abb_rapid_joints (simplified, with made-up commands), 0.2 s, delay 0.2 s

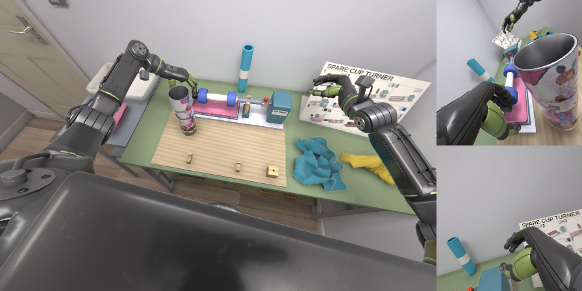R joints 33 48 -36 99 36 -30 81, 616 -209 991, 44 71 -55, 89 -41 19, 29, tips 15 25 125, 24 68 126, 6 69 125, -10 41 66, -21 39 59. L joints 47 38 -28 60 89 -82 -62, 557 280 893, -4 -19 -98, -43 89 -15, 49, tips 15 -15 125, 24 -79 126, 6 -78 125, -12 -80 122, -22 -39 59. Torso joints 449. Base. Head 14 62. Camera 85 16 1399, 46 12 -88, 25 -97 0
T_ROB_R: MoveAbsJ [33.2,47.9,-35.9,98.9,35.8,-30.4,80.7], v10, fine, tool0;
T_ROB_R: g_MoveTo 28.9;
T_ROB_R: Set_thumb [14.8,24.8,124.8];
T_ROB_R: Set_index [23.9,68.5,125.6];
T_ROB_R: Set_middle [6.1,68.9,125.2];
T_ROB_R: Set_ring [-10.0,40.7,66.2];
T_ROB_R: Set_little [-21.2,39.3,59.4];
T_ROB_L: MoveAbsJ [47.0,37.7,-27.6,60.1,89.3,-81.5,-62.0], v10, fine, tool0;
T_ROB_L: g_MoveTo 49.1;
T_ROB_L: Set_thumb [15.0,-14.7,124.7];
T_ROB_L: Set_index [23.7,-79.1,125.5];
T_ROB_L: Set_middle [6.2,-78.4,125.2];
T_ROB_L: Set_ring [-12.3,-79.9,121.7];
T_ROB_L: Set_little [-21.6,-38.8,59.2];
Set_torso [448.8];
Set_base [0.0,0.0,0.0];
Set_head [14.2,61.8];

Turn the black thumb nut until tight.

T_ROB_R: MoveAbsJ [33.0,48.1,-35.8,99.3,35.6,-30.5,80.9], v10, fine, tool0;
T_ROB_R: Set_thumb [14.6,24.9,124.8];
T_ROB_R: Set_middle [6.1,69.3,124.8];
T_ROB_R: Set_little [-20.9,39.3,59.6];
T_ROB_L: MoveAbsJ [55.4,32.1,-29.2,41.9,87.3,-82.8,-71.5], v400, fine, tool0;
T_ROB_L: g_MoveTo 49.2;
T_ROB_L: Set_thumb [15.4,-13.8,124.6];
T_ROB_L: Set_index [23.7,-79.0,125.6];
T_ROB_L: Set_middle [6.2,-78.3,125.3];
T_ROB_L: Set_ring [-12.2,-79.9,122.1];
T_ROB_L: Set_little [-21.5,-38.8,59.2];
Set_base [0.1,0.0,0.0];
Set_head [14.2,61.6];
